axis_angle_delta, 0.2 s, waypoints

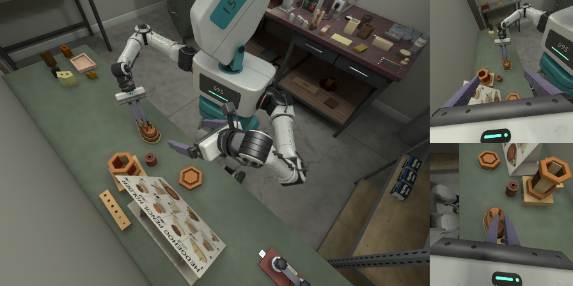R 364 -290 960, 25 51 -82, 90 -44 0, 15. L 435 79 1266, -11 -79 -60, -97 21 -10, 128. Base. Camera 717 319 1789, -48 -26 -84, -56 82 7

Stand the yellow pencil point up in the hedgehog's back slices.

right position: 0.0 0.0 2.1
